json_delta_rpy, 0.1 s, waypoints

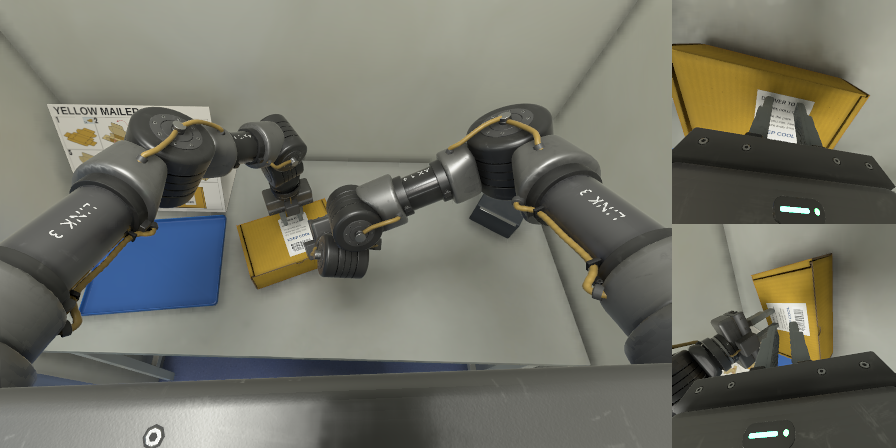R 484 24 175, 61 21 -76, -72 -25 -65, 16. L 591 97 92, 1 0 -100, 33 -94 0, 30. Base. Camera 115 -1 826, 53 -2 -85, -3 -100 0

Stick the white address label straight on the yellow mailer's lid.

{"right": {"position": {"x": -1.5, "y": -47.1, "z": 22.5}, "rotation": {"roll": -0.1, "pitch": 0.2, "yaw": -0.1}}, "left": {"position": {"x": 0.0, "y": 0.9, "z": -6.8}, "rotation": {"roll": -0.2, "pitch": 0.3, "yaw": 0.4}}, "base": {"forward": 0.1, "left": 0.0, "turn_left": 0.0}}
